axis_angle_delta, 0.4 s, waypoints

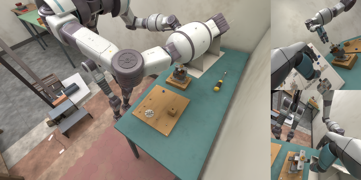R 572 225 1017, -2 9 -100, -93 36 5, 43, tips 21 15 153, 21 102 154, 9 55 92. L 498 394 957, 53 -31 -79, -67 41 -61, 40, tips 21 -28 153, 30 -88 154, 6 -89 154. Base. Camera 802 -479 1524, -48 45 -76, 78 62 -12

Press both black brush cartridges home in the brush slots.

right position: 0.0 -0.9 -0.2; rotation: -0.18 0.22 -0.96 16.6; gripper: 6.8; thumb: 0.0 -1.8 0.0; index: 0.0 1.8 0.0; middle: 0.0 0.0 0.0
left position: 0.0 0.0 0.0; gripper: 4.0; thumb: 0.0 0.0 0.0; middle: 0.0 0.0 0.0
